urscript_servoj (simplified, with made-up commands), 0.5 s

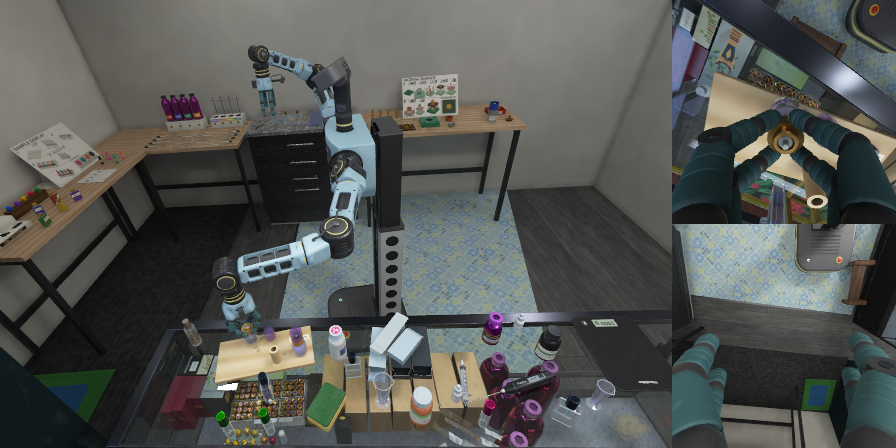R joints 169 57 -131 97 -49 115 125, 352 -317 1337, 0 0 -100, 0 100 0, 112, tips 19 -66 131, 19 66 131, -19 66 131, -19 -66 131. L joints 44 79 -43 73 -98 88 -165, 434 577 977, 1 0 -100, -91 -41 0, 6, tips 20 12 129, 19 -10 130, -19 -10 130, -19 13 130. Torso joints 761. Base. Camera 161 1226 1786, -3 -81 -59, -99 9 -8
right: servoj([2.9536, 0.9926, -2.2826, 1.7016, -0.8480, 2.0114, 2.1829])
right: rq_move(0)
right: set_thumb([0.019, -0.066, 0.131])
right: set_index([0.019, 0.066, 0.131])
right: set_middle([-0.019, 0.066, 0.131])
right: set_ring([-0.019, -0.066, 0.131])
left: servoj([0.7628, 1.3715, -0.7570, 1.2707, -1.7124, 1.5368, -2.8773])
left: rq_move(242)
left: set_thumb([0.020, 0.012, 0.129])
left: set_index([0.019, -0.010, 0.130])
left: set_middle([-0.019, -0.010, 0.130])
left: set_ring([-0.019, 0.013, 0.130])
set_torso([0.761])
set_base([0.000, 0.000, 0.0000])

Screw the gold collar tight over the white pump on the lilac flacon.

right: servoj([2.9543, 0.9936, -2.2827, 1.7024, -0.8482, 2.0117, 2.1831])
left: servoj([0.7599, 1.3720, -0.7584, 1.2713, -1.7108, 1.5343, -2.8781])
left: rq_move(184)
left: set_thumb([0.019, 0.023, 0.131])
left: set_index([0.019, -0.024, 0.131])
left: set_middle([-0.019, -0.024, 0.131])
left: set_ring([-0.019, 0.023, 0.131])
set_base([0.000, 0.000, -0.0001])
